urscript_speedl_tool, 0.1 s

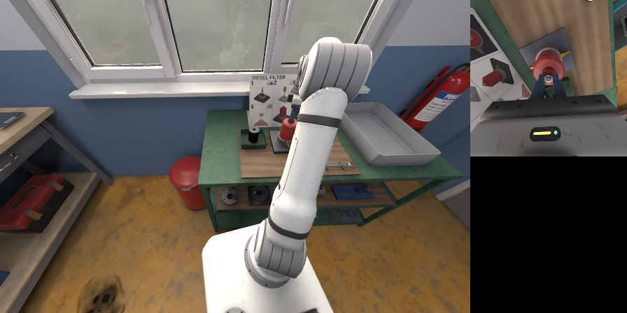R 278 448 645, 1 100 1, -29 1 -96, 16. Camera 640, 0 76 65, 100 0 0

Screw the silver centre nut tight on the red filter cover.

speedl(in_tool([0.000, 0.000, 0.000, 0.00, 0.00, 0.03]), a=5)
rq_move(176)
